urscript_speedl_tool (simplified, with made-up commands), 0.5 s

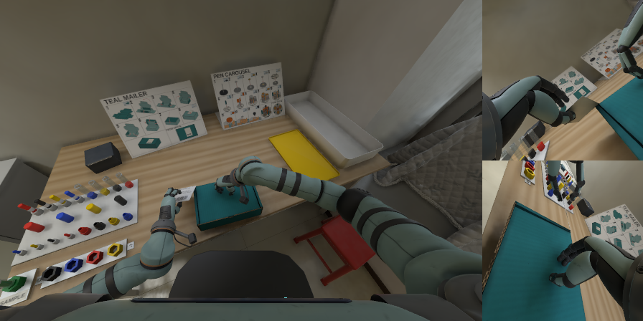R -61 577 298, 0 100 0, -95 0 32, 26, tips 13 20 104, 17 58 105, 4 58 105. L -221 530 253, -2 73 69, 21 68 -71, 19, tips 13 -23 104, 18 -54 105, 3 -54 105. Base. Head 0 49. Camera 665, 0 78 62, 100 0 0

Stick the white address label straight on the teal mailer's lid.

right: speedl(in_tool([0.030, -0.021, -0.017, 0.00, 0.00, 0.00]), a=5)
right: rq_move(172)
right: set_thumb([0.000, 0.000, 0.000])
right: set_index([0.000, 0.000, 0.000])
right: set_middle([0.000, 0.000, 0.000])
left: speedl(in_tool([-0.012, -0.010, 0.003, -0.01, 0.00, 0.00]), a=5)
left: rq_move(195)
left: set_thumb([0.000, 0.000, 0.000])
left: set_index([0.000, 0.000, 0.000])
left: set_middle([0.000, 0.000, 0.000])
set_base([0.000, 0.000, 0.000])
set_head([0.00, 0.00])
